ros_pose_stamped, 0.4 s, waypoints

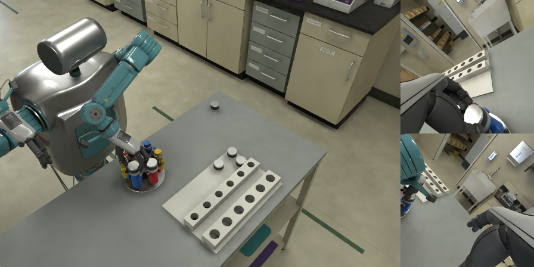R 300 -314 321, 0 0 -100, 100 -1 0, 96, tips 15 -12 123, 21 106 124, 4 106 125. L 438 -93 149, 2 1 -100, -93 -36 -2, 38, tips 15 -20 125, 21 -73 125, 4 -74 125. Base. Camera 1035 -568 1016, -40 59 -70, 83 56 1
right_pose: {position: {x: 0.2996, y: -0.3140, z: 0.3214}, orientation: {x: 0.711, y: 0.704, z: -0.001, w: 0.002}}
right_gripper: {position: 0.0960}
right_thumb: {thumb_x: 0.0150, thumb_y: -0.0121, thumb_z: 0.1231}
right_index: {index_x: 0.0212, index_y: 0.1057, index_z: 0.1242}
right_middle: {middle_x: 0.0040, middle_y: 0.1063, middle_z: 0.1253}
left_pose: {position: {x: 0.4378, y: -0.0926, z: 0.1490}, orientation: {x: -0.825, y: 0.565, z: -0.006, w: 0.009}}
left_gripper: {position: 0.0382}
left_thumb: {thumb_x: 0.0153, thumb_y: -0.0202, thumb_z: 0.1246}
left_index: {index_x: 0.0212, index_y: -0.0734, index_z: 0.1253}
left_middle: {middle_x: 0.0040, middle_y: -0.0735, middle_z: 0.1252}
base: {forward: 0.0000, left: 0.0000, turn_left: 0.000}

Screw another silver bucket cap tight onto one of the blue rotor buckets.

right_pose: {position: {x: 0.2994, y: -0.3136, z: 0.3218}, orientation: {x: 0.711, y: 0.704, z: 0.000, w: 0.002}}
right_thumb: {thumb_x: 0.0150, thumb_y: -0.0120, thumb_z: 0.1231}
right_index: {index_x: 0.0212, index_y: 0.1056, index_z: 0.1243}
left_pose: {position: {x: 0.4370, y: -0.0920, z: 0.1427}, orientation: {x: -0.854, y: 0.520, z: -0.002, w: 0.012}}
left_gripper: {position: 0.0185}
left_thumb: {thumb_x: 0.0162, thumb_y: -0.0370, thumb_z: 0.1213}
left_index: {index_x: 0.0208, index_y: -0.0629, index_z: 0.1235}
left_middle: {middle_x: 0.0040, middle_y: -0.0679, middle_z: 0.1238}
base: {forward: -0.0001, left: 0.0000, turn_left: 0.000}
